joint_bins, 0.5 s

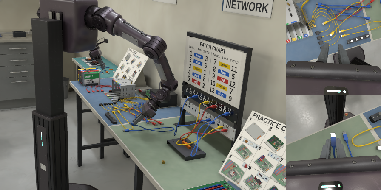R joints 25 69 -75 78 -70 23 -45, 177 -365 81, -47 51 -72, 74 68 0, 13. L joints 55 46 -74 133 -74 -37 112, 350 47 286, 28 -32 -90, -77 -64 -1, 23. Torso joints 926. Base. Camera -1177 -1419 805, 76 57 -31, 61 -79 4

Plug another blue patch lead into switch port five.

87 173 147 158 191 173 194 0 128 128 128 128 128 128 127 53 128 128 128 128
